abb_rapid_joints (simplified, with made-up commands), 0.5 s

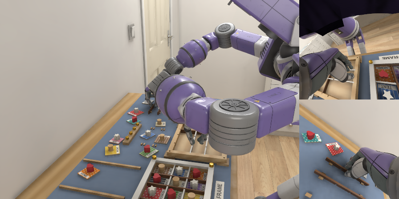R joints -41 140 50 88 70 -38 62, 648 -220 26, 0 0 -100, 100 1 0, 1, tips 15 38 125, 24 54 126, 6 54 127, -10 41 66. L joints 120 57 -88 108 127 -94 -94, 376 186 90, -1 0 -100, 85 53 0, 12, tips 15 -33 125, 23 -60 125, 7 -60 125, -10 -40 66. Torso joints 372. Base. Camera 280 935 531, 29 -88 -37, -95 -30 -5
T_ROB_R: MoveAbsJ [-41.5,139.7,49.8,87.8,69.6,-38.2,62.5], v10, fine, tool0;
T_ROB_R: g_MoveTo 1.0;
T_ROB_R: Set_thumb [15.0,37.6,125.4];
T_ROB_R: Set_index [24.3,53.8,126.1];
T_ROB_R: Set_middle [6.4,53.5,126.7];
T_ROB_R: Set_ring [-10.2,40.6,65.9];
T_ROB_L: MoveAbsJ [119.5,56.6,-88.5,108.5,126.7,-94.4,-94.2], v10, fine, tool0;
T_ROB_L: g_MoveTo 12.3;
T_ROB_L: Set_thumb [15.2,-33.0,124.6];
T_ROB_L: Set_index [23.3,-60.2,125.3];
T_ROB_L: Set_middle [6.9,-60.4,125.3];
T_ROB_L: Set_ring [-10.0,-40.5,65.8];
Set_torso [371.8];
Set_base [0.0,0.0,0.0];

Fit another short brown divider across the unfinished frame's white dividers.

T_ROB_R: MoveAbsJ [-36.2,137.2,50.1,91.5,74.8,-40.6,56.6], v80, fine, tool0;
T_ROB_R: g_MoveTo 0.0;
T_ROB_R: Set_thumb [17.0,58.1,116.3];
T_ROB_R: Set_index [21.8,46.3,122.0];
T_ROB_R: Set_middle [5.8,43.8,120.1];
T_ROB_R: Set_ring [-10.2,40.6,60.7];
T_ROB_L: MoveAbsJ [121.4,71.8,-88.8,109.2,125.0,-77.3,-69.2], v150, fine, tool0;
T_ROB_L: g_MoveTo 11.9;
T_ROB_L: Set_thumb [14.5,-32.9,124.6];
T_ROB_L: Set_index [23.3,-60.1,125.3];
T_ROB_L: Set_middle [6.8,-59.9,125.4];
T_ROB_L: Set_ring [-10.0,-40.5,65.9];
Set_torso [369.1];
